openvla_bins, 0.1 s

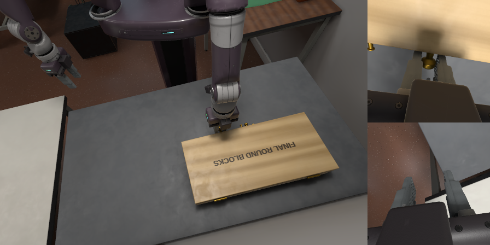R -441 -170 735, 11 46 88, -8 89 -45, 44. L 133 20 671, 11 47 88, -97 23 0, 22. Base. Camera 1475, -10 -46 -88

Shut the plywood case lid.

128 128 128 128 128 128 120 128 128 129 128 128 128 39 128 128 128
